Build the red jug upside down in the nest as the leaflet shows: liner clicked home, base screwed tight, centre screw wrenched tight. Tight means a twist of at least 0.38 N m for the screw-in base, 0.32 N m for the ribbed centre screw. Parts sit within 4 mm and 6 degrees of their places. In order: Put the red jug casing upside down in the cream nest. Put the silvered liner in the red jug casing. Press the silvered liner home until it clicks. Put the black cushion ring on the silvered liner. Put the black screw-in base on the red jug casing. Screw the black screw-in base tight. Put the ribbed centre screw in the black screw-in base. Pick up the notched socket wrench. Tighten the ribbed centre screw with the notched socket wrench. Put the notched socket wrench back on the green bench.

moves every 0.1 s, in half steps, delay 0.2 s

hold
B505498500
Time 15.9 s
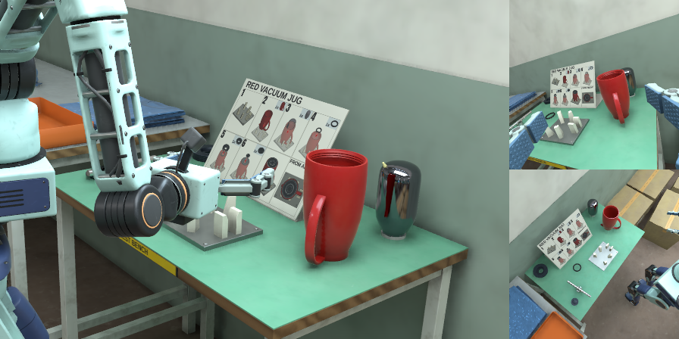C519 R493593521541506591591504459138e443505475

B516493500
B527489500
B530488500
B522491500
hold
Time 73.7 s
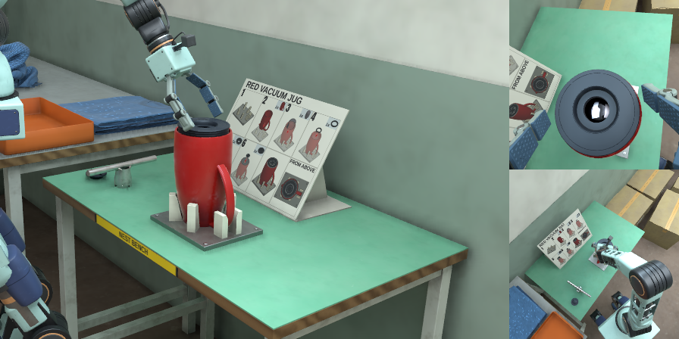C519 R476606640553582477460500408132e390478639

R538490568485472514500
R536500556491474525500e544520481
R528500537500476534500e550522456
R508504501506476542500e540520437
R489506469509474543500
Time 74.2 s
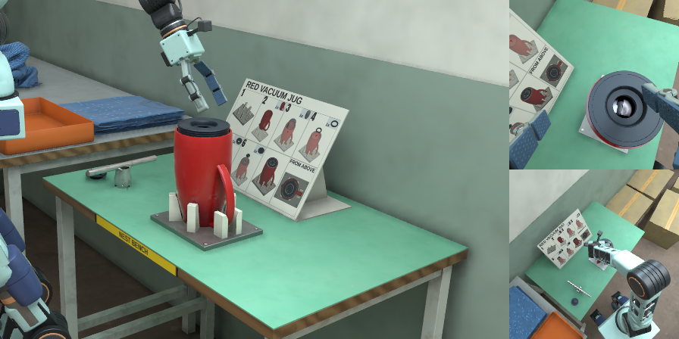C519 R481601652547585478476489404132e392479639

R479506450513472543500
R476506448515472543500
R477508452514478537500
R479510458511484527500
R485506471506492515500
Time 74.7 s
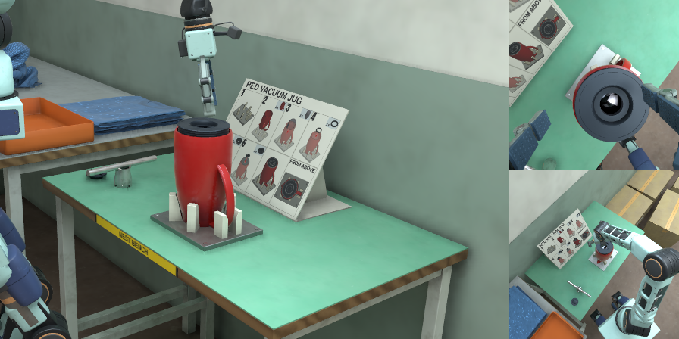C519 R478602645513599494505494400132e401485620

hold
hold
hold
hold
hold
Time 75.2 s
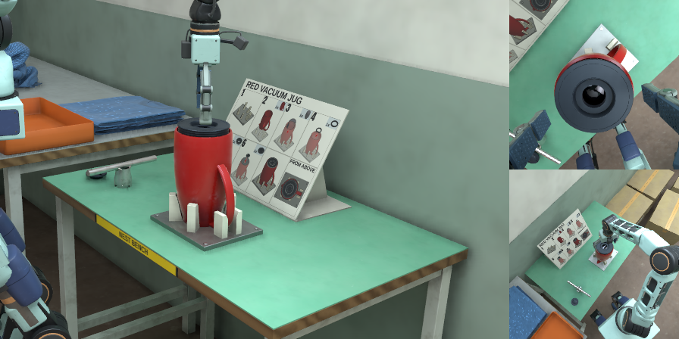C519 R475603640500600500513500401132e403489613

R500512500
R500524500
R500524498
R498518500
R498510502
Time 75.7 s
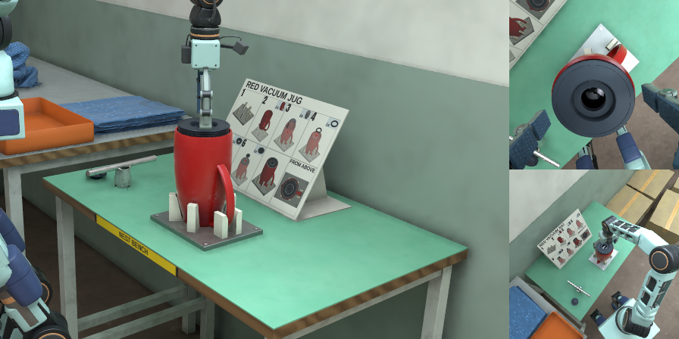C519 R475606639500600500512500401132e405490613

R500504500
hold
R500500500500500500468
hold
hold
hold
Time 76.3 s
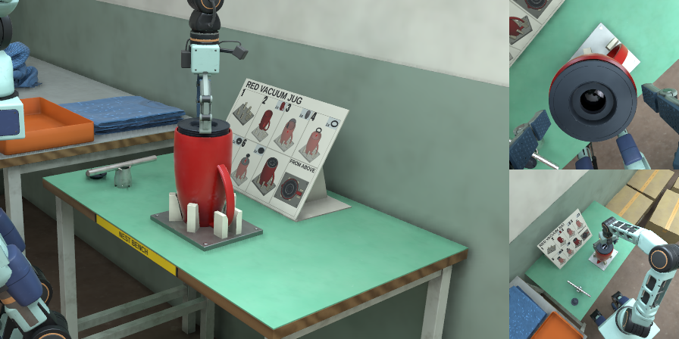C519 R475608639500600500512500401130e406491613

hold
hold
hold
hold
R500502498500526500500
R500502498500556500500
